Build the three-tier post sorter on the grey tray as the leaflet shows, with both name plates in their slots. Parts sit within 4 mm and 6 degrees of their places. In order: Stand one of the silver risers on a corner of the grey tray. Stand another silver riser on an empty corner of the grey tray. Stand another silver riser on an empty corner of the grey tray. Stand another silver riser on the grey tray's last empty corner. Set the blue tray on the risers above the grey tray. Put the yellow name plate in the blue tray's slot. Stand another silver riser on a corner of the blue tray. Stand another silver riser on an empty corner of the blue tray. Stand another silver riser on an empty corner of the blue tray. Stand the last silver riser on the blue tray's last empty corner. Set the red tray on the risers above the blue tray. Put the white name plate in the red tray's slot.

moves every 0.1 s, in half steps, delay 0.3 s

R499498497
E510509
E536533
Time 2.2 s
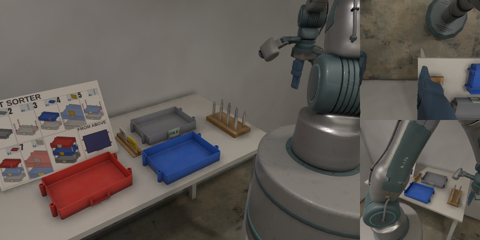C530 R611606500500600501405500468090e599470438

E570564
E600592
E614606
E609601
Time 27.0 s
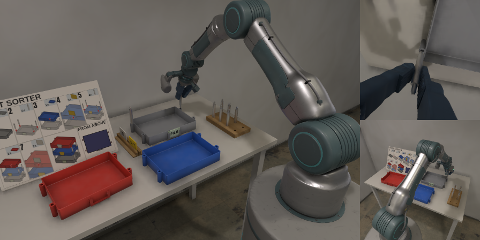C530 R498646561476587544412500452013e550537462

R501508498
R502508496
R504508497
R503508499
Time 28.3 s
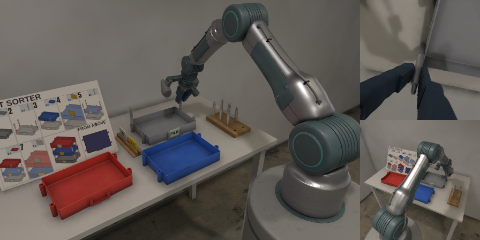C530 R498650561476587544412500452014e549540464

R502476483
R505454473
R515432465
R522422464
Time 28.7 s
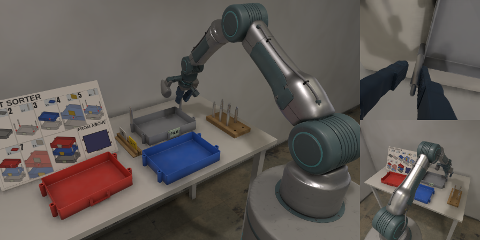C530 R498650561476587544412500452025e549538463

R530428471498500499500
R538448480496500498500
R552470483
R570488484495500497500
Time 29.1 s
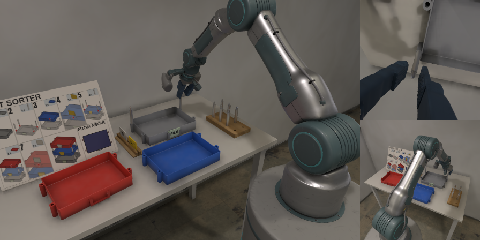C530 R501637554476586544412500452025e553526455

R593502480495500497500
R606510476493500496500
R613516473493500496500
R609518475495500497500
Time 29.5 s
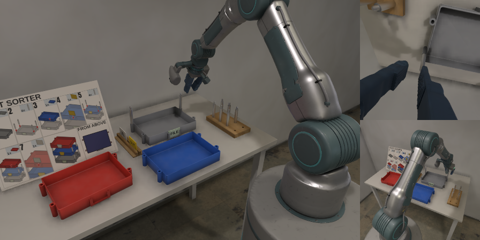C530 R512632551477588542412500452025e561520452

R609520475495500497500
R607520474493500496500
R605518475493500496500
R590516476495500497500
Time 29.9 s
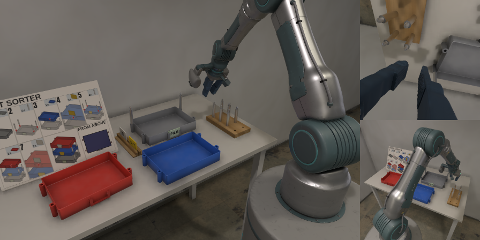C530 R535636546479590539412500452025e571516451

R569510483496500498500
R542506489496500498500
R519504494
R505502496499500497500
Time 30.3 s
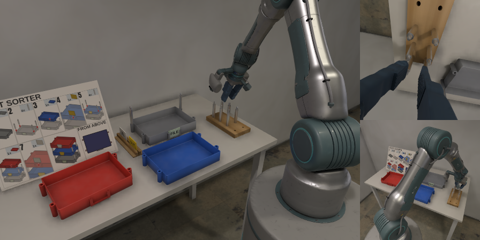C530 R555640541480592535412499452025e579515451

hold
R499496497
hold
hold
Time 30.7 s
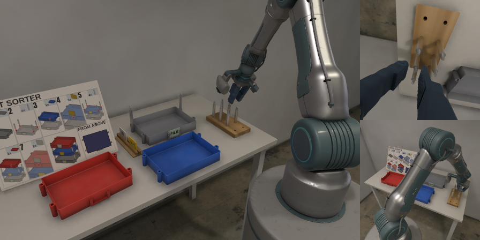C530 R559641541481592534412500452025e580515451

hold
hold
R499498497
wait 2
R494516503
R490534510
R487548516
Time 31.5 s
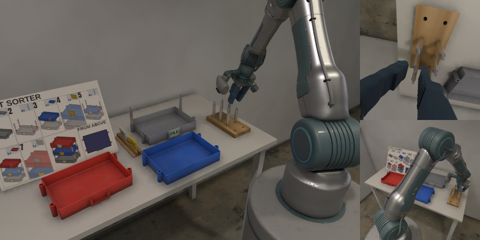C530 R559641541481592534412500452025e580515451

R488548518502500501500
R489544517
R492536514
R496524511
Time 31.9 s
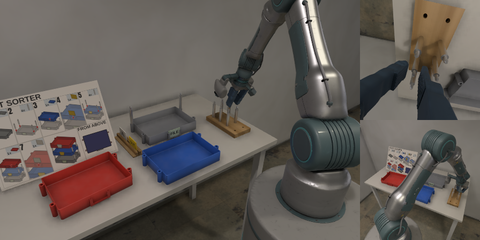C530 R557648543481592534412500452025e578521457

R499518506
R501508503
hold
hold
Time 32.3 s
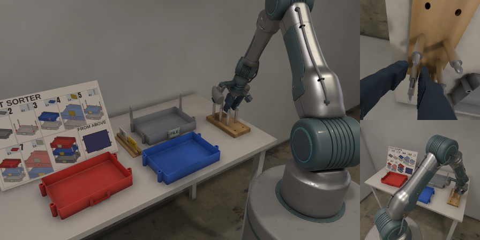C530 R555655547481592534412500452025e577526462

R499498497500500500475
hold
R501498498
hold
hold
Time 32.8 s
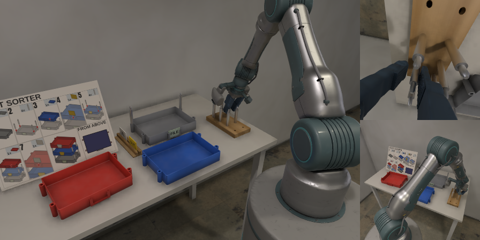C530 R555657547481592534412500452025e577526462

hold
hold
hold
R501496498
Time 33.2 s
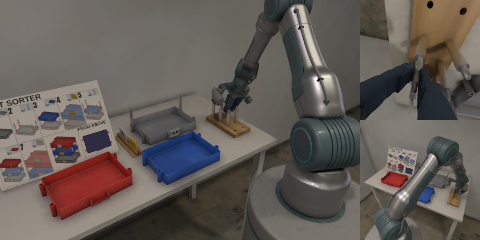C530 R555657547481592534412500452013e577526462

hold
R501494498
R501478498
R501458498
R499440497
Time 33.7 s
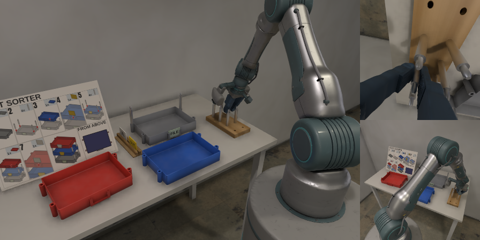C530 R556656547481592534412500452013e577526462

R497428496
R493412496500498500500
R489398494500496500500
R477394487500496500500
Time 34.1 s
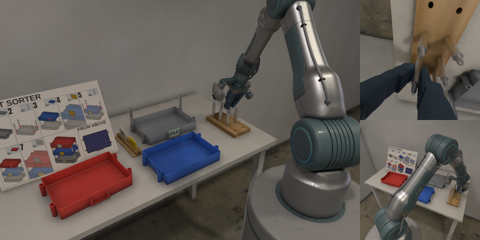C530 R556648547481592534412500452013e578520457

R462402478500494500500
R436424466500492500500
R416448458500488500500
R403470452500488500500
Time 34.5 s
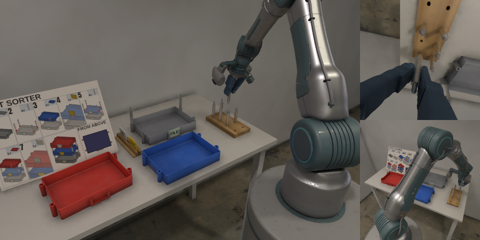C530 R552628545480592534414500450013e578512446

R399482450500488500500
R400492448500488500500
R400496447500488500500
R399498448499490502500
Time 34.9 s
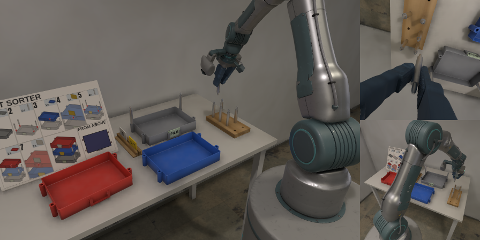C530 R535618537478592533417500443013e572508439

R398498449499490502500
R400500449499488502500
R402504449499488502500
R402510448502490501500
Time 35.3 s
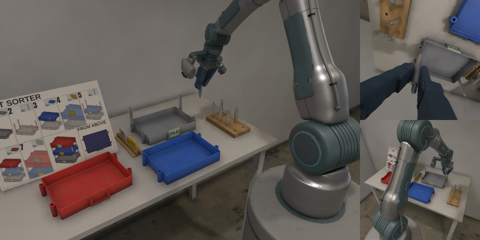C530 R514618527476592531422501438013e564507435

R402516451501490501500
R404524450500490500500
R407532453499490501500
R411542454500492503500
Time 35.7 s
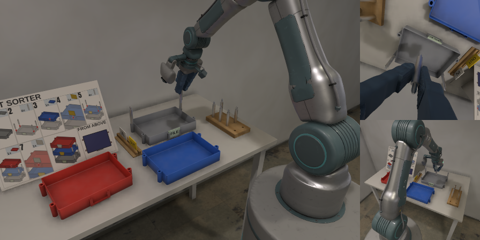C530 R494620516474592529427501432013e555509432

R414550455500494503500
R420554457499494501500
R428554461501494501500
R447550470501496501500
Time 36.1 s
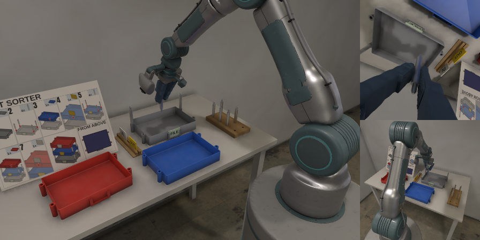C530 R474628507472592527431501427013e544515433

R467542481
R486534491499498501500
R497528497
R501516499
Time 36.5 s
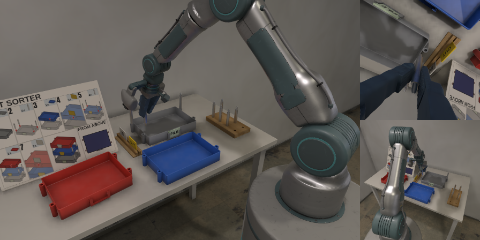C530 R460639500471592527433501425013e535521434

hold
R503498497
hold
hold
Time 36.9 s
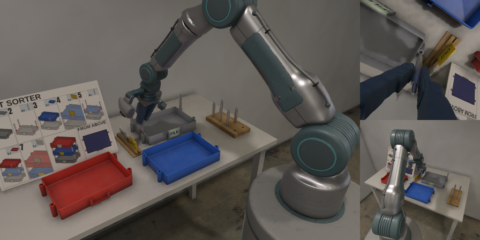C530 R459645500471592526434500425013e533524435

hold
hold
hold
R506496500
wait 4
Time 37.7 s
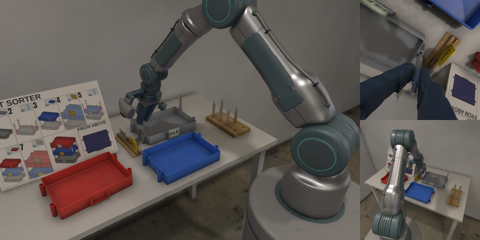C530 R459645500471592526434500425013e533523435

R502500499
R502502499
R502506499
R502506499
R502508499
R502506499
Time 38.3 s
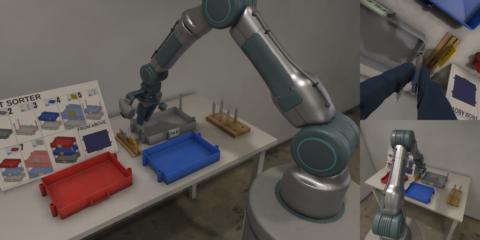C530 R459646500471592526434500425013e533524436

R502506499
R503508497
R503508497
R503508497
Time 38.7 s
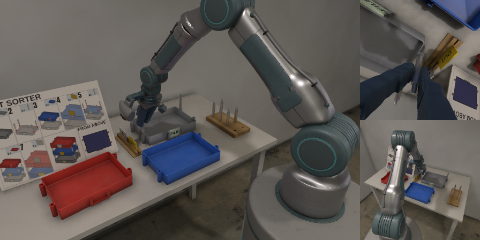C530 R459648500471592526434500425013e532525436

R502508499
R502508499
hold
hold
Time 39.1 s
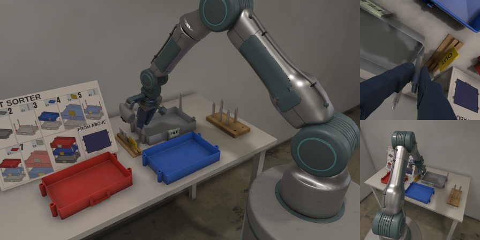C530 R459650499471592526434500425013e531526437

R502496499
hold
hold
hold
R502496499500500500512
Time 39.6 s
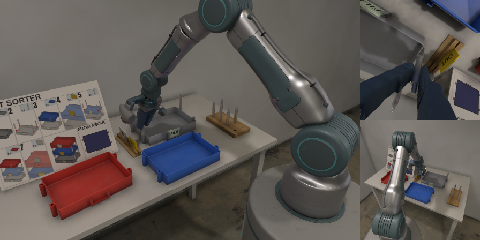C530 R459651500471592526434500425013e531527437

hold
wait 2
R504498499
hold
R505492496
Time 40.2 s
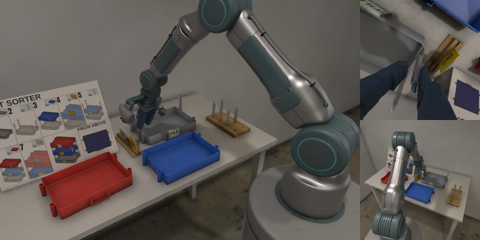C530 R459651500471592526434500425025e531527437

R505476488
R510456481501500502500
R520430474
R528418478
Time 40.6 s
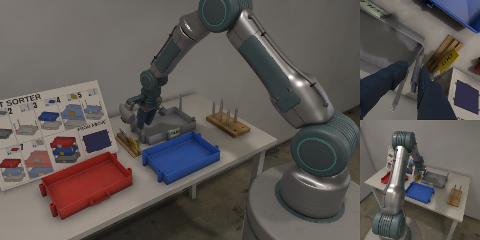C530 R459649499471592526434500425025e531525436

R529424488500504500500
R533444501499506498500
R549464513499508499500
R570476523500508500500
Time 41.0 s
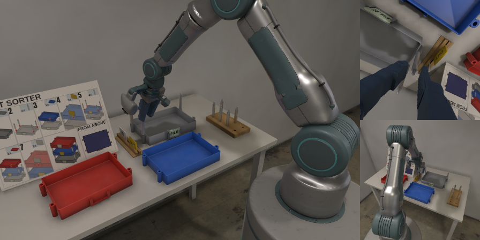C530 R464635495470592527433500425025e539516430

R594484530500510500500
R607490535500512500500
R612494538500512500500
R611496537500512500500
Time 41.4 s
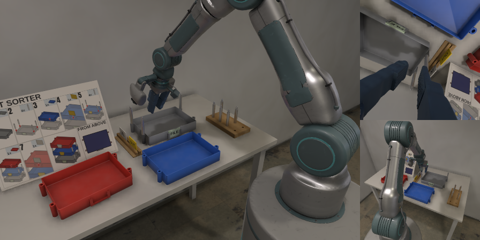C530 R477630499472592528429500429025e547510428

R612498537500512500500
R613498537498512499500
R613500537500512497500
R611500537501512498500
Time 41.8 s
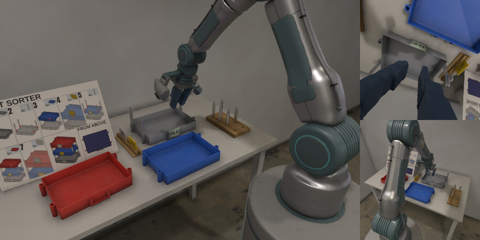C530 R499629507474592530423499436025e558507430

R612504535500510500500
R612508537500510500500
R613512538501510498500
R611516537501510498500
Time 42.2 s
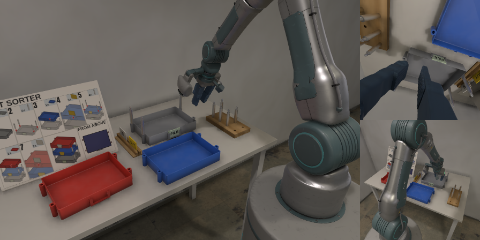C530 R522630515476592532419499442025e567505432

R608522535501510498500
R606528534501508498500
R601530534501508498500
R589528530500506500500
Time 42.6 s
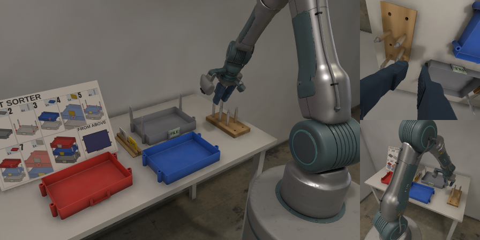C530 R545633523479592533415499447025e575506437

R569522521500506500500
R543514513
R520506504
R507500499
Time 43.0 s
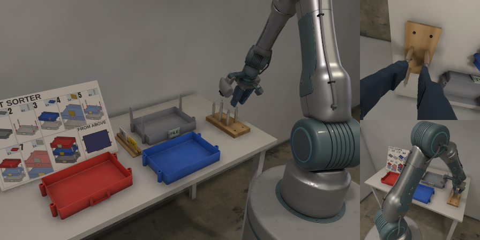C530 R563639529480592534413499451025e583510444

hold
hold
hold
hold
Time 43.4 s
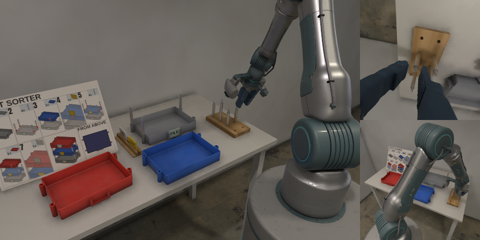C530 R566640530480592534412499452025e584510445

hold
R496498498
hold
R497498496
hold
R499498497
hold
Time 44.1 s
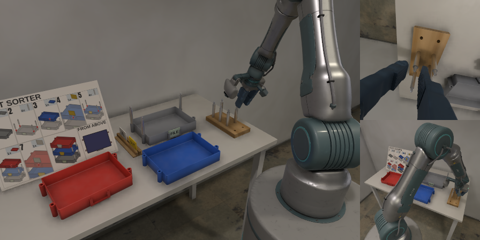C530 R565640530481592534412500452025e584510445

R496512503
R493530510
R490546518
R489550519501500498500
R490546515
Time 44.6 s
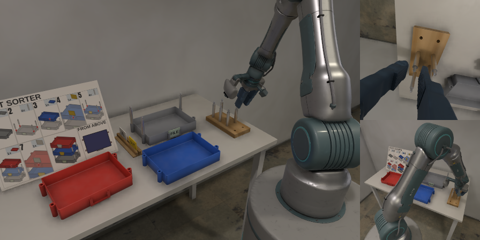C530 R565642531481592534412499452025e583512448

R491538513
R494528511
R498520508
R500510504
